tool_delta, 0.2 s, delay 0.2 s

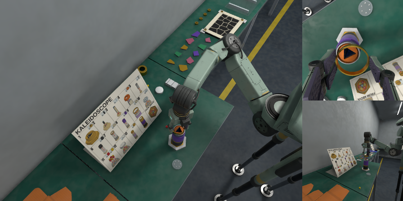R 94 896 414, -1 100 0, -92 -1 -39, 58. Base. Camera 1088, -2 85 52, 100 3 0

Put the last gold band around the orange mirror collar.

R499490516501500500496
